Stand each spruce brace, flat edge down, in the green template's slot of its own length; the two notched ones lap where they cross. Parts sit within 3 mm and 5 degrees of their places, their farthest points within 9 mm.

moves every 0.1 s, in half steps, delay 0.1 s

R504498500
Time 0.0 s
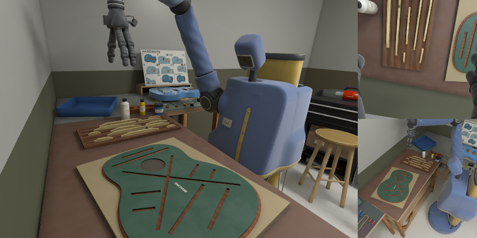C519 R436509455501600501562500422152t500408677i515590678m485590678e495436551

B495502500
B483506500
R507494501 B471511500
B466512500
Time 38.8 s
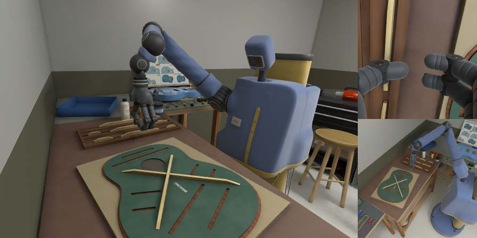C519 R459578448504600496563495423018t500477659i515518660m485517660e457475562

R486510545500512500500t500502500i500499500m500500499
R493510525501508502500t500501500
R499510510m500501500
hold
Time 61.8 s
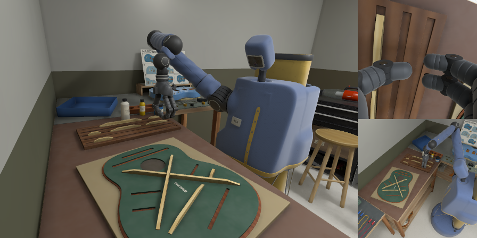C519 R477576483506600494566492425014t500481659i515517660m485517660e459486601

R456502594504512503500e507552590
R456506594504512503500e511554588
R460510584504512503500e519540579
R468516569504510503500e525524564
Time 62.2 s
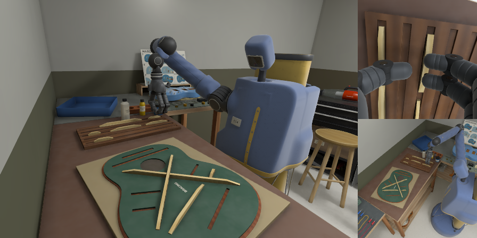C519 R469577501505600494559492420014t500481659i515517660m485518660e461494615

R480516546504506503500e519512542
R490516524e507510521
R497512506e499508507
hold
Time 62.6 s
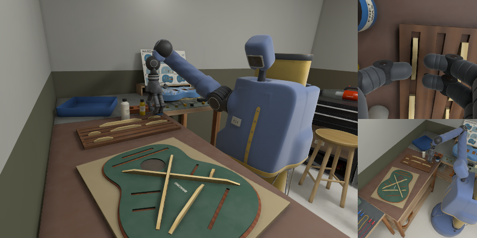C519 R464581512504600495555494417014t500481659i515517660m485518660e465498625

hold
hold
hold
hold
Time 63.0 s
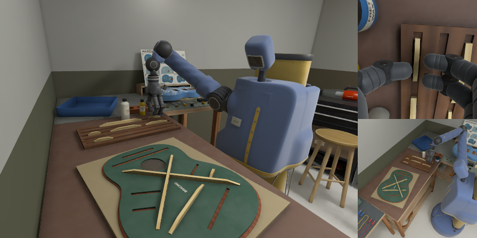C519 R464582512503600496555494417014t500481659i515517660m485518660e465498625

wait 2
R503506498500502500500
R504516500
R503520501
R503514501
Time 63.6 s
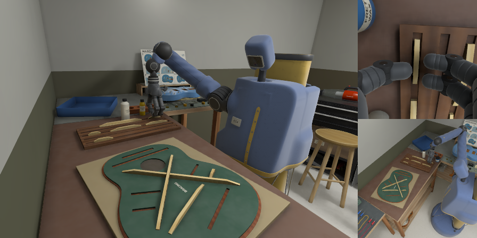C519 R464585512504600496555494416014t500481659i515517660m485518660e464499625

R502508499
R502506499
hold
hold
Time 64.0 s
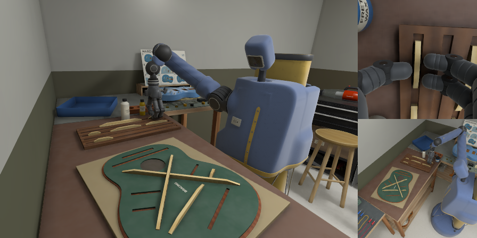C519 R464587512504600496555494416014t500481659i515517660m485518660e463500625

hold
Rt500505500i500494500m500495500
hold
Rt500505500m500495500
Rt500504500i500494499m500495500
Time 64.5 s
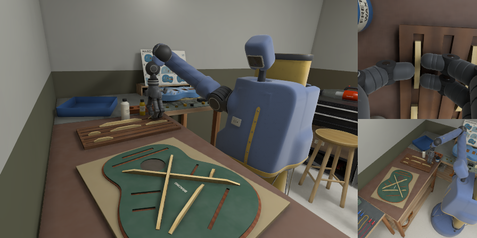C519 R464587512503600496555494416005t500485659i515513661m485514660e463500625

Rt500500499i500498499m500499499
Rt500503497i500496497m500497498
Rt500507495i500494496m500495496
Rt500508495m500494497
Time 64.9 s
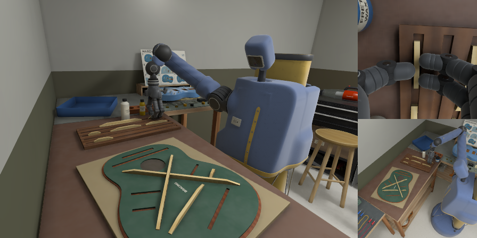C519 R464587512503600496555494416003t500486658i515511660m485512660e463500625

Rt500508496i500493497m500493497
hold
hold
R503488498
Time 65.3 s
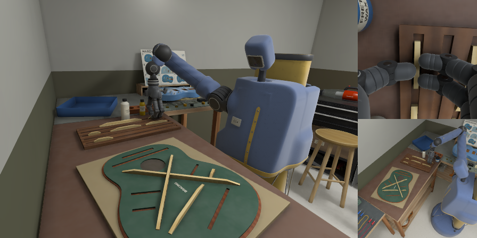C519 R464587512503600496555494416002t500487658i515511660m485512659e463500625

R503478498
R508464486500498500500e508480493
R515456469500496500500e510462476
R526456440502492499500e505444447
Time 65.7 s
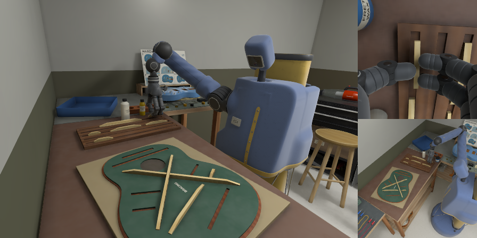C519 R464582510504600495555494417002t500487658i515511660m485511659e464498624

R535464416502490499500e498436423
R541474401502488499500e494438407
R542484399501486497500e492446404
R542492399499486498500e491456402
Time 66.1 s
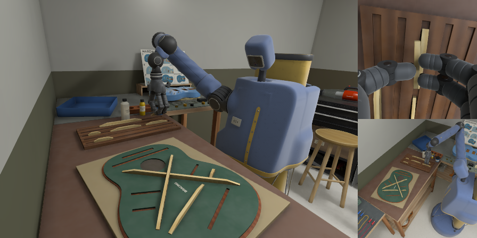C519 R471576492504600498562496421002t500487658i515511660m485511659e464483607

R542496399499486498500e491462402
R543498398499488498500e491468399
R542498396499488498500e495472397
R542496396499486498500e498476395
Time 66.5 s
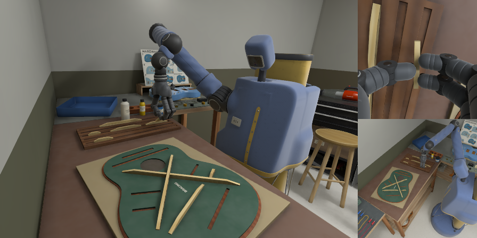C519 R479576471506600500569496428002t500487658i515511660m485511659e463473584

R542496399500486500500e501480396
R542498399500488500500e503482395
R542498399499488498500e507486395
R542498396499486498500e511488397
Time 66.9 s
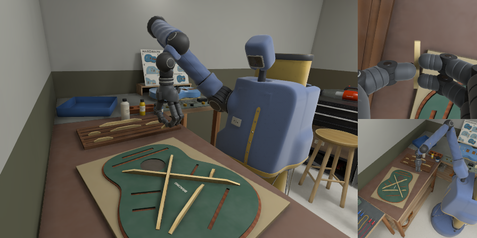C519 R487575449506600502575497434002t500487658i515511660m485511659e464467560

R542498399500486500500e514490395
R542498399500488500500e519492395
R542496396500488500500e524496397
R542496396500486500500e530498398
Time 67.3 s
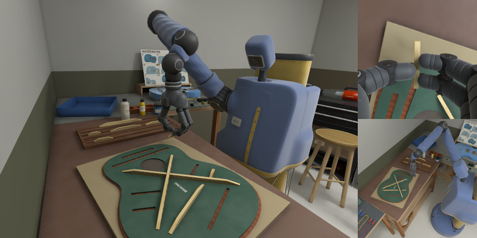C519 R495575428506600503581497442002t500487658i515511660m485511659e469463536

R543498398500486500500e533500399
R542500399500488500500e535500402
R542502399500488500500e539504402
R542508399500486500500e543510400
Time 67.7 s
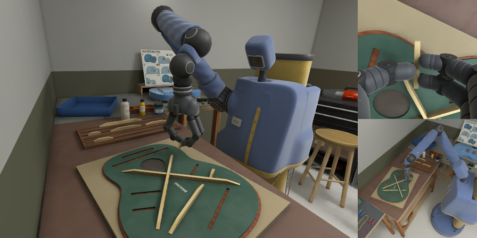C519 R503576406507600505587497450002t500487658i515511660m485511659e477462514

R539514402498486501500e542514403
R533520420498490501500e533518420
R525524442500494500500
R515524469500496500500
